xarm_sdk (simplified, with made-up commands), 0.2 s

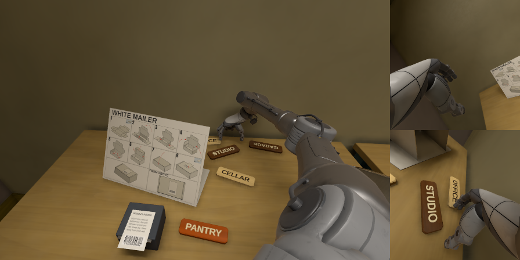R 571 -715 37, -6 -6 -100, 86 50 -9, 88, tips 10 -1 133, 25 102 136, 7 104 135, -11 44 72. L 522 329 467, 52 -45 -73, -56 47 -69, 75, tips 11 -6 134, 25 -96 135, 7 -96 135, -11 -97 131. Base. Head -42 36. Camera 120 -60 653, 60 -54 -59, -67 -74 0
right.set_servo_cartesian([571.2, -715.3, 37.1, -175.1, 1.1, 120.0])
right.set_gripper_position(724)
right.move_thumb(10.1, -1.4, 133.4)
right.move_index(24.9, 102.1, 135.7)
right.move_middle(7.0, 104.2, 135.1)
right.move_ring(-10.6, 43.7, 71.6)
left.set_servo_cartesian([522.4, 328.8, 466.8, -136.6, -0.2, -130.2])
left.set_gripper_position(612)
left.move_thumb(11.2, -5.6, 134.2)
left.move_index(24.9, -96.4, 135.5)
left.move_middle(6.8, -96.5, 135.1)
left.move_ring(-11.4, -96.9, 131.4)
base.move(0.0, 0.0, 0.0)
head.move(-42.0, 35.9)

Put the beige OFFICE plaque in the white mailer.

right.set_servo_cartesian([578.2, -707.0, 46.5, -175.5, 1.3, 113.5])
right.set_gripper_position(728)
right.move_thumb(9.8, -1.5, 133.4)
right.move_index(26.0, 103.2, 135.2)
right.move_middle(7.1, 104.4, 135.0)
right.move_ring(-10.6, 43.7, 71.7)
left.set_servo_cartesian([521.7, 328.8, 467.3, -136.6, -0.2, -130.2])
left.move_thumb(10.8, -5.7, 134.1)
left.move_index(24.9, -96.9, 135.4)
left.move_middle(6.8, -96.8, 135.1)
left.move_ring(-11.4, -97.0, 131.4)
base.move(0.0, 0.1, 0.0)
